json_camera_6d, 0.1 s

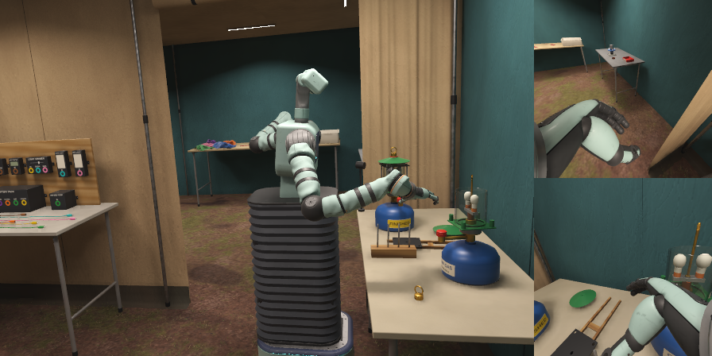R 556 88 1522, 16 49 85, 99 -4 -16, 81, tips 13 -21 98, 18 99 98, 3 99 100. L 252 -226 2480, 64 74 -18, -28 1 -96, 30, tips 13 -18 104, 18 -61 105, 3 -60 105. Base. Camera 638, -7 -98 -18
{"right": {"position": [0.556, 0.088, 1.522], "rotation": [0.042, -0.869, 0.493, 0.986, -0.044, -0.162], "gripper": 0.081, "thumb": [0.013, -0.021, 0.098], "index": [0.018, 0.099, 0.098], "middle": [0.003, 0.099, 0.100]}, "left": {"position": [0.252, -0.226, 2.480], "rotation": [0.713, -0.670, -0.208, -0.275, 0.005, -0.961], "gripper": 0.030, "thumb": [0.013, -0.018, 0.104], "index": [0.018, -0.061, 0.105], "middle": [0.003, -0.060, 0.105]}, "base": [0.000, 0.000, 0.000]}

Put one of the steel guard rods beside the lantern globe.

{"right": {"position": [0.553, 0.122, 1.566], "rotation": [0.025, -0.918, 0.395, 0.988, -0.039, -0.152], "gripper": 0.081, "thumb": [0.012, -0.021, 0.097], "index": [0.018, 0.099, 0.098], "middle": [0.003, 0.100, 0.100]}, "left": {"position": [0.253, -0.226, 2.481], "rotation": [0.714, -0.669, -0.208, -0.275, 0.005, -0.961], "gripper": 0.030, "thumb": [0.013, -0.018, 0.104], "index": [0.018, -0.060, 0.105], "middle": [0.003, -0.061, 0.105]}, "base": [0.000, 0.000, 0.000]}
